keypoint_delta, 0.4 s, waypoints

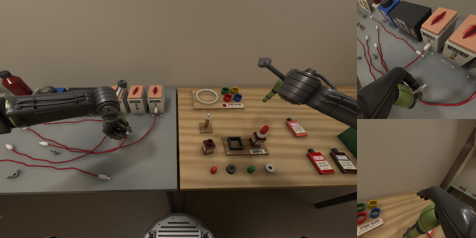R 366 350 438, 9 88 46, 74 -36 56, 96, tips 15 -12 123, 21 106 124, 4 106 125, -13 107 122, -28 104 102. L -216 513 365, 43 90 3, 87 -41 -27, 8, tips 16 -37 124, 17 -61 125, 4 -60 125, -13 -54 122, -28 -55 109. Base. Head 0 50. Camera 574, 0 77 64, 100 0 0

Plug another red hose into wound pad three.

R500500500t500500500i500500500m500500500r500500500l500500500 L513502518500498513513493503t504467483i502522491m501510496r500500500l500500500 B500500500
